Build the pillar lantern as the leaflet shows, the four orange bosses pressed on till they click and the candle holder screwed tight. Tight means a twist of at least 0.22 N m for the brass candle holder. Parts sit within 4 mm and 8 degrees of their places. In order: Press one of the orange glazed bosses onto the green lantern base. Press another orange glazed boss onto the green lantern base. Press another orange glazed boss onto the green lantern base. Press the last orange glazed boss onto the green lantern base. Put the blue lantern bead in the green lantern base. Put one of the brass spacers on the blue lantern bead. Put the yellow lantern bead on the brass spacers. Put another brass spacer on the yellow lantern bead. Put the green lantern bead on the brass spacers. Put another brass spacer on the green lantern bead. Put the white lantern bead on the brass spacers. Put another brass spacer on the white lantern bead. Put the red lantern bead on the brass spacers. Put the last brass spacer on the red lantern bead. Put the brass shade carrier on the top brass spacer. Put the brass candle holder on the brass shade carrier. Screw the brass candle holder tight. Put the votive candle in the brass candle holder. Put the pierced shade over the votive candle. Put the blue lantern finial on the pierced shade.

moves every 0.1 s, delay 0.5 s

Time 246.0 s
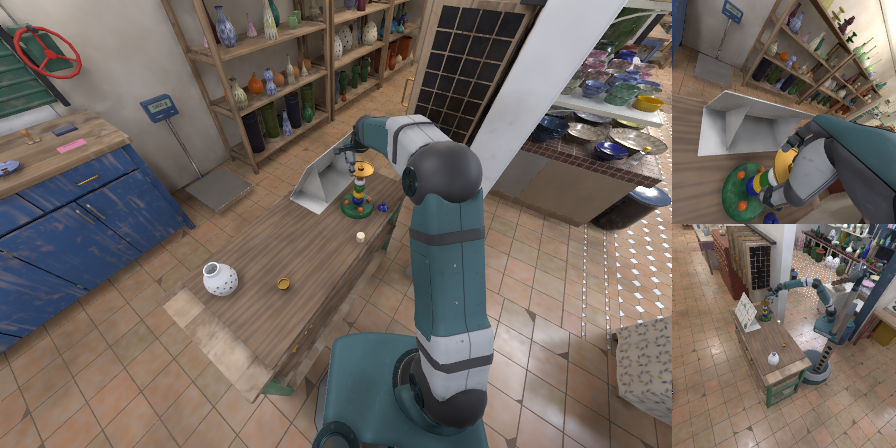C552 R513634420500600501481500598038t515511624i515583625m506544574e538552310 E507552

R471528461499493500500
R471528461499492500500
R471528461500492500500
R471528460500492501500
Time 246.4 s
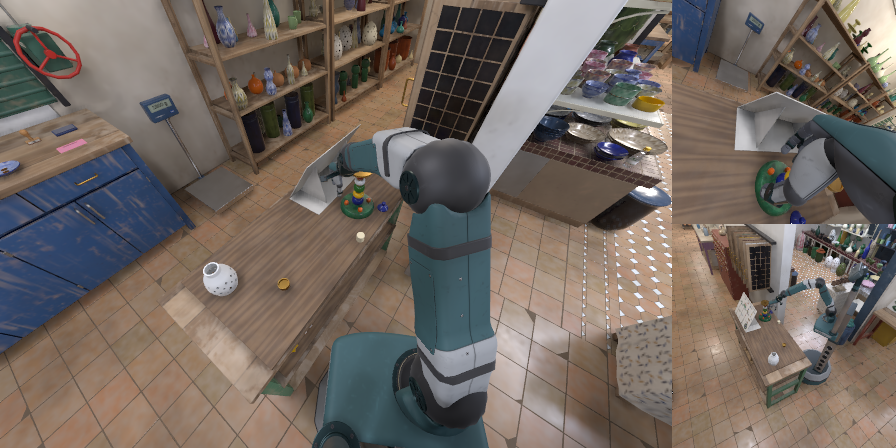C552 R501645403501600500471500596035t515513624i515581626m506543574e534548303 E507552

R472528460499492500500
R472528461499491500500
R471528460500491500500
R471528460500491501500
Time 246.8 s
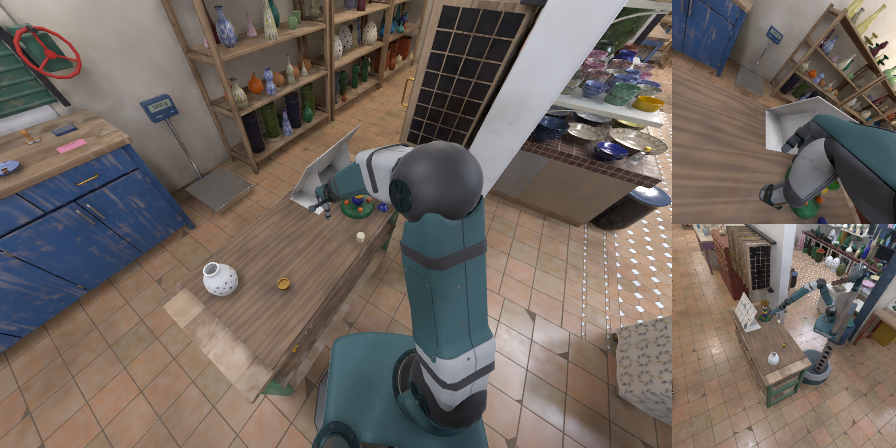C552 R490657386501600500460500592037t515511624i515582626m506543575e530546300 E507552

R471529460500490500500
R471529460500490500500
R472529461500490500500
R473528462500491500500
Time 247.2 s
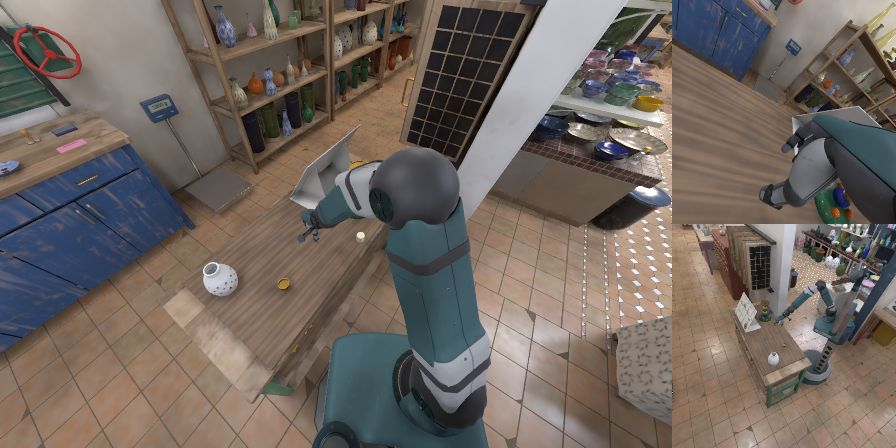C552 R477671367501600500448500585037t515511624i515582626m506543575e521549299 E507552

R475526466500491501500
R482521474500494500500
R489514484499496500500
R494507492
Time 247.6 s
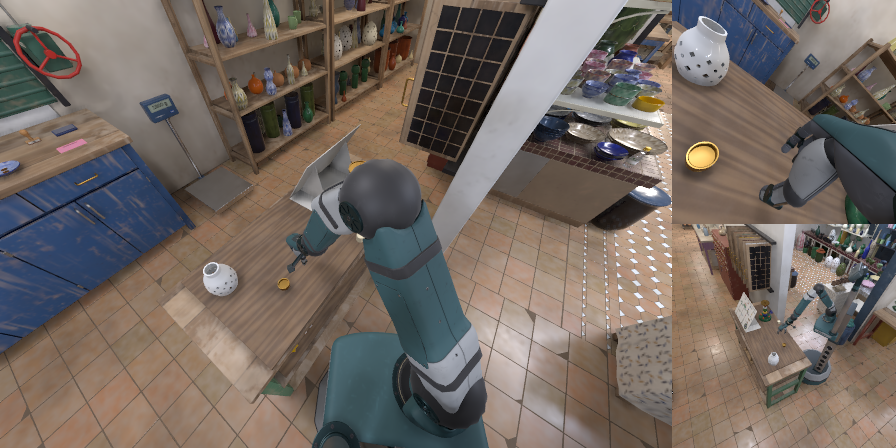C552 R466682353500600501437500578037t515511624i515582626m506543575e514552299 E507552

hold
hold
hold
hold
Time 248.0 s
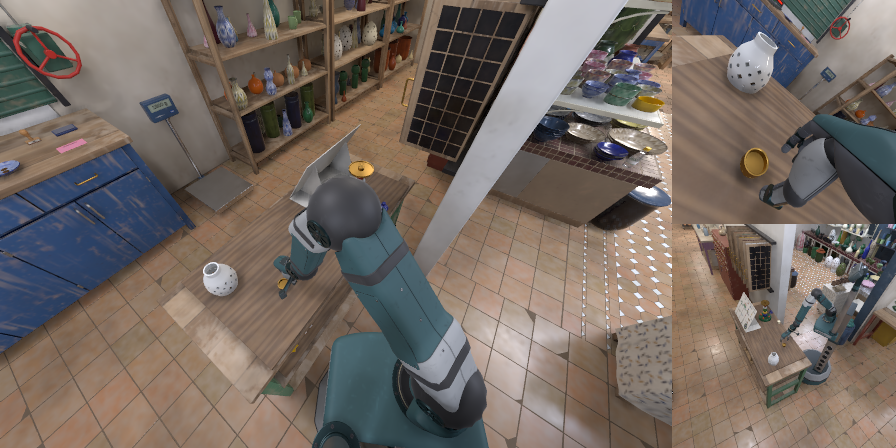C552 R457693339500600501428500569037t515511624i515582626m506543575e504559299 E507552

hold
R498503500
R496508500t500505500i500495500
R495512500500499500500
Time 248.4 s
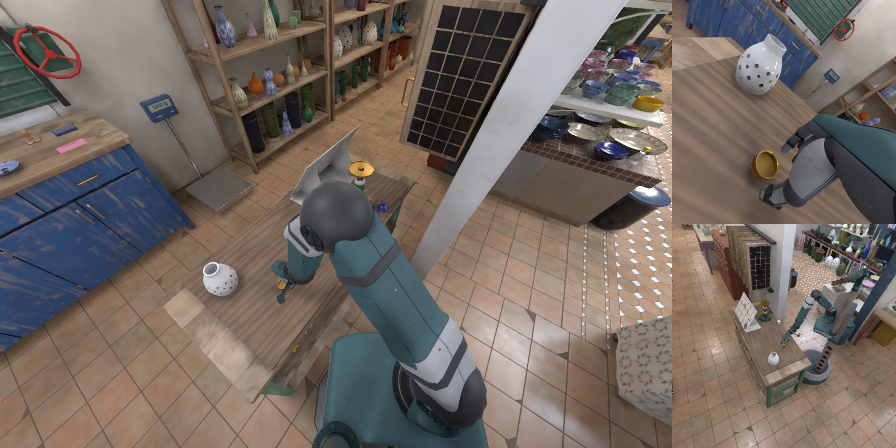C552 R455695337500600500427500568037t515511624i515582626m506543575e502560299 E507552

R494515500t500505500i500495500
R496514500t500504500i500495500
R498511500t500504500i500495500
Rt500504500i500495500
Rt500504500i499500500
R500500499t500501500i500497500
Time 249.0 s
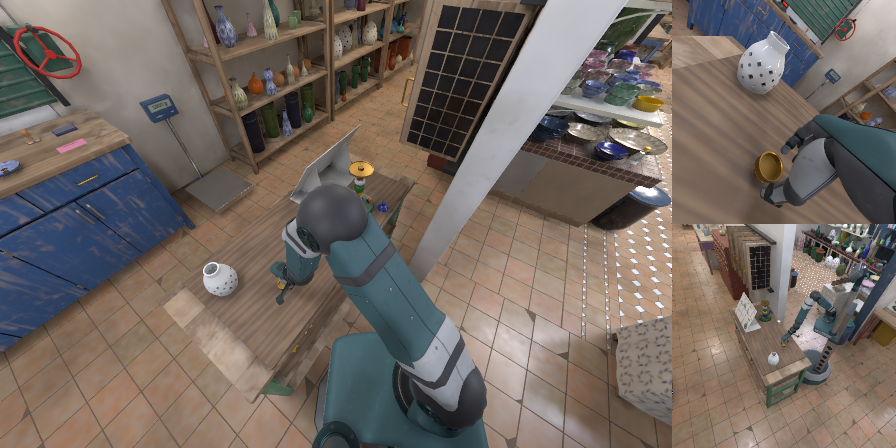C552 R453699337500600500426500567031t515515624i515578626m506543575e499564301 E507552

Rt500506499i501492499m500500498
Rt501511498i502487497m500500497
Rt501512498i502486497m500500497
Rt501514497i501485497m500500497
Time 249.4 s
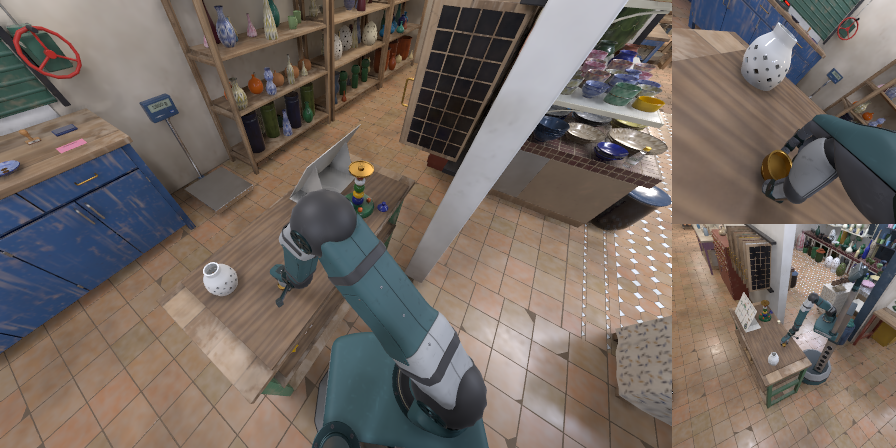C552 R452703337500600500426500567025t516519625i515574626m506543575e497566302 E507552

Ri501486497m500500497
R501499501m500500497
R502494503m500500497
R505486507500502500500
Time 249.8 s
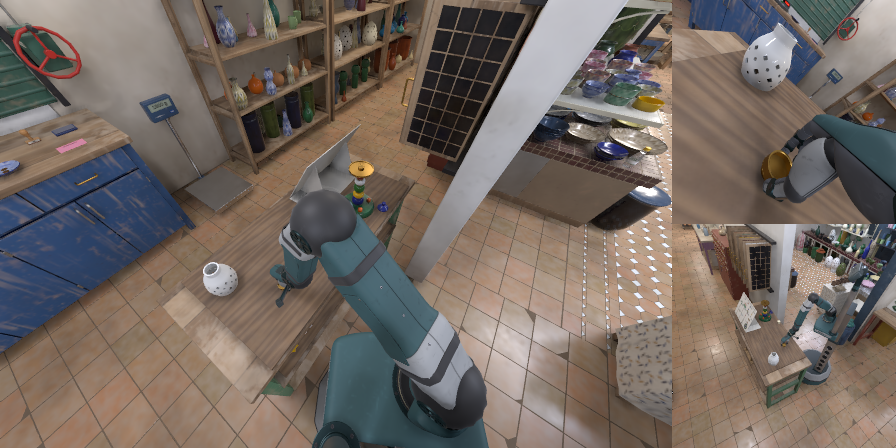C552 R452703337500600500426500567023t515520624i516572625m506544572e497566302 E507552

R513477515500504500500m500500497
R520471524500507500500
R524469531500509500500m500500497
R527468535500509500500
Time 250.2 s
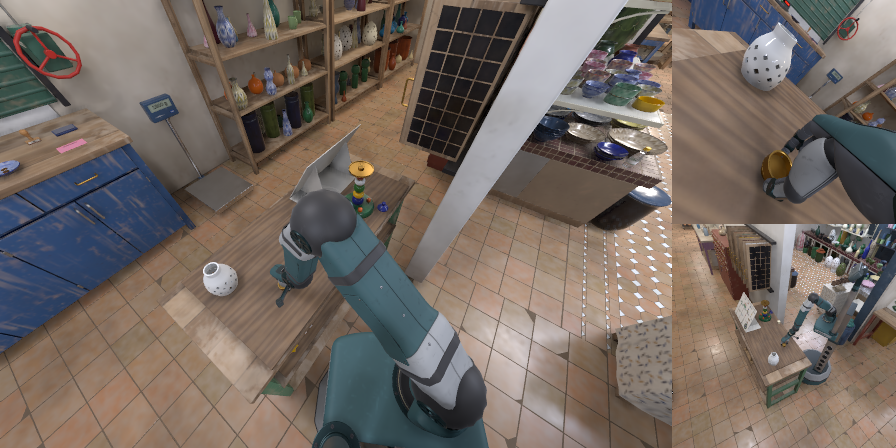C552 R453702337500600500426500567023t516520624i515572625m506544569e497566302 E507552

R529469536500510500500
R530470537500510500500m500501499
R530471537500509500500
R530472538500509499500
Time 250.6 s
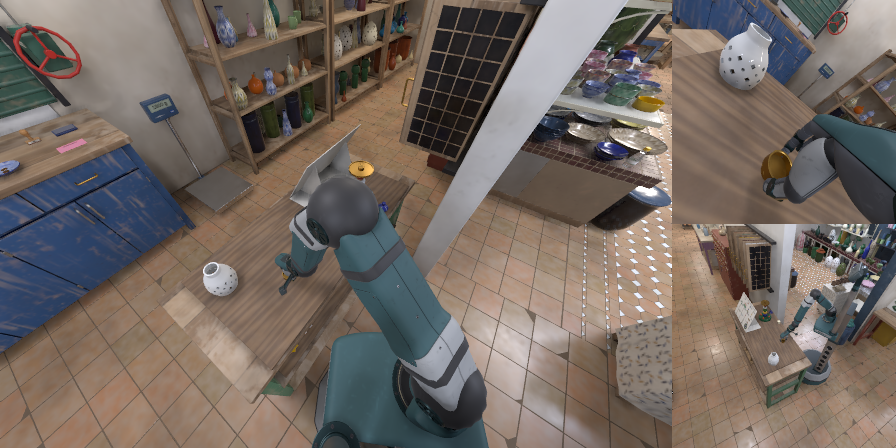C552 R459692345500600500431500573023t516520624i515572625m506544565e504560301 E507552

R531472538500509500500
R531472538501509500500
R531472538500509500500
R531473538500509500500
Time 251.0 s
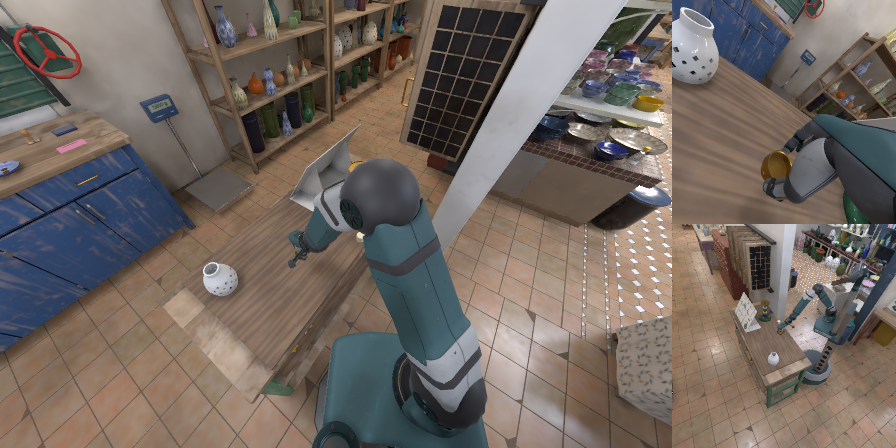C552 R472678362500600500444500583023t516520624i515572625m506544563e518551300 E507552

R531473538500508500500
R531473538500508500500
R531473537501508500500
R531473537501507500500
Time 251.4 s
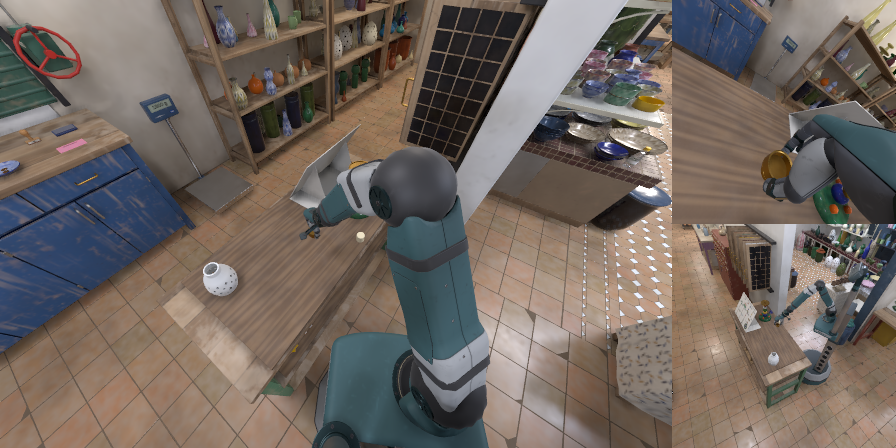C552 R483667376500600500455500589023t516520624i515572625m506545563e524548300 E507552

R531473537500507499500
R531473537500507500500
R531473538501507500500
R531473537501506500500
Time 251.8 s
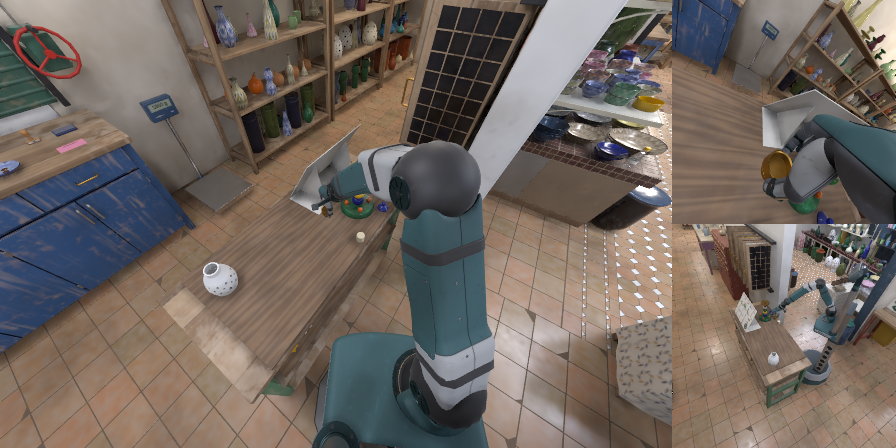C552 R495656392500600499467500594023t516520624i515572625m506545563e531547302 E507552

R531473537500506500500
R531474537500506500500
R532476538501506500500
R532481538501506500500
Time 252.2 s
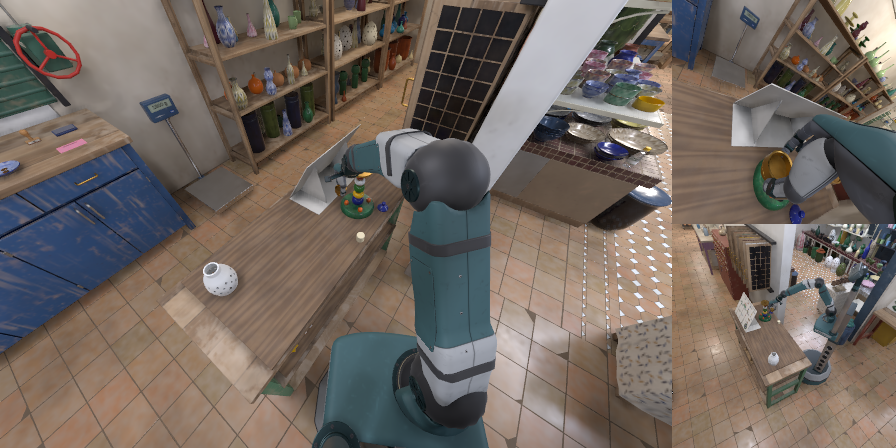C552 R508644408500600500477500597023t516520624i515572625m506545563e536549305 E507552

R531492537501505500500
R527504533501505500500
R518511522
R510512511
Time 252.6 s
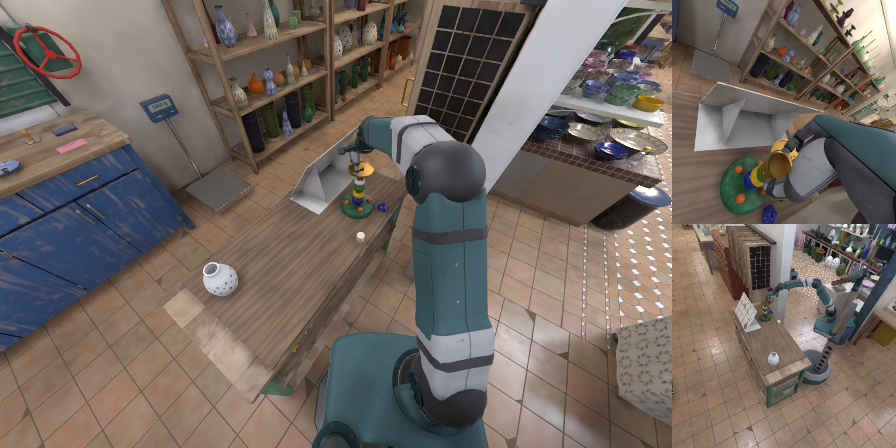C552 R523632427500600500487500599023t516520624i515572625m506545563e541555314 E507552

R504507503
R502502500500500500500
R501500500
hold
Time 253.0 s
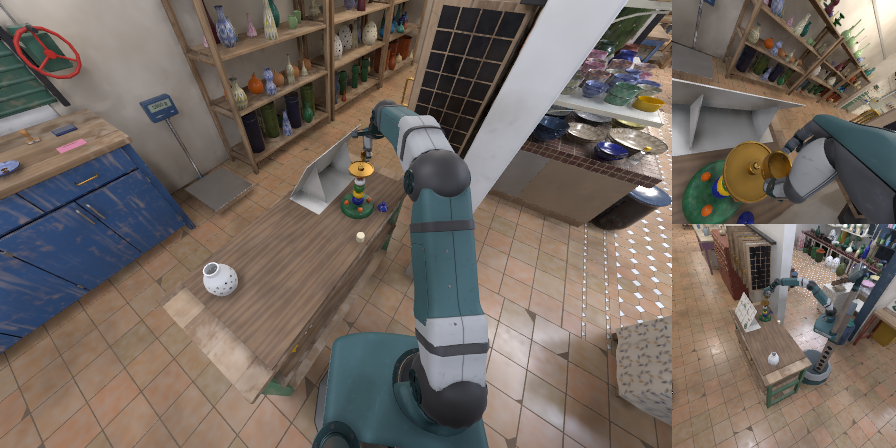C552 R533632440500600500494500600023t516520624i515572625m506545563e544566324 E507552

R499499500
R496500500
R492501500500499500500
R489502501500498500500
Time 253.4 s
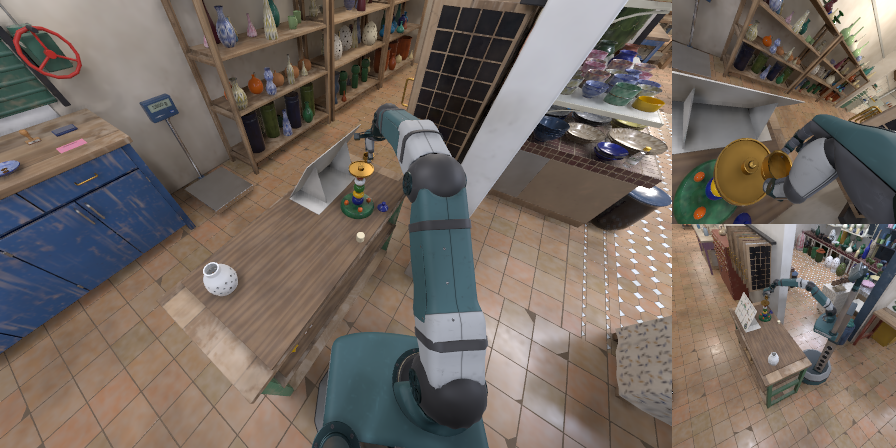C552 R534634441500600500494500600023t516520624i515572625m506545563e544567325 E507552

R488502502
R490504501500499500500
R494506500500499500500
R497507500
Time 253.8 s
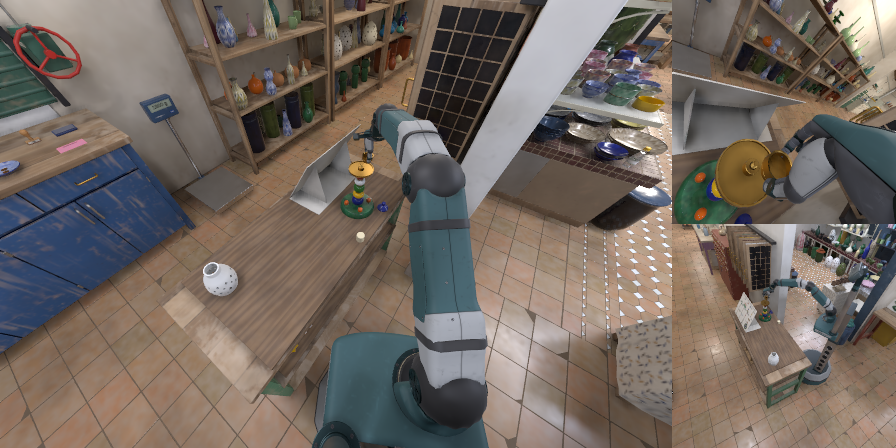C552 R533635441500600500494500600023t516520624i515572625m506545563e544568325 E507552

R499507500
R500507500
R500505500
R500502500
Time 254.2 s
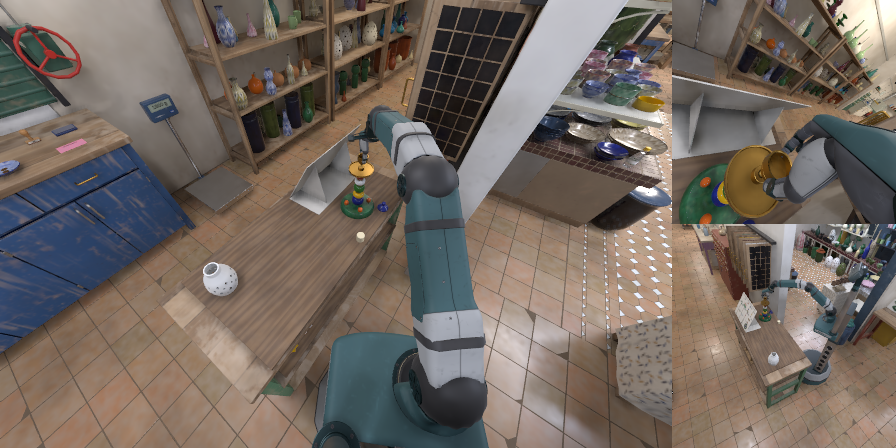C552 R529636442500600500492500600023t516520624i515572625m506545563e542569326 E507552

hold
hold
Rt501505499i501495499m500500501
Rt500496500i500504500m500500502
